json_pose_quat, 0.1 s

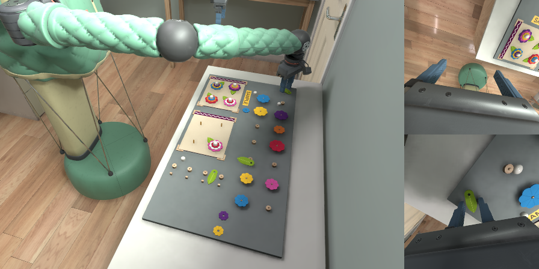R 986 7 26, 1 0 -100, -64 -77 0, 31. L 668 178 208, 0 0 -100, 0 -100 0, 110. Camera 839 -1006 739, -14 68 -72, 98 21 0
{"right": {"position": [0.986, 0.007, 0.026], "rotation": [0.000, 0.939, -0.343, 0.003], "gripper": 0.031}, "left": {"position": [0.668, 0.178, 0.208], "rotation": [0.001, 1.000, 0.000, 0.000], "gripper": 0.110}}

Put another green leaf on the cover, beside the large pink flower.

{"right": {"position": [0.986, 0.008, 0.024], "rotation": [0.000, 0.939, -0.343, 0.004]}}
